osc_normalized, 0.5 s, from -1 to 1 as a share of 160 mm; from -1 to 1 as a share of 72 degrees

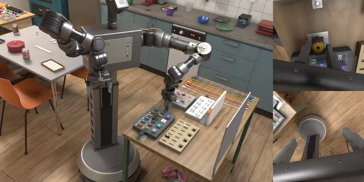R 378 -200 293, 0 0 -100, 0 -100 0, 110. L 341 304 32, 0 0 -100, 99 15 0, 34. Base. Camera 1618 -606 1169, -74 38 -55, 42 90 6

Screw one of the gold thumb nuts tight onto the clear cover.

[0.000, 0.000, 0.000, 0.000, 0.000, 0.000, -1.00, 0.000, -0.002, 0.000, -0.001, 0.000, 0.760, 0.38, 0.000, 0.000, 0.000]
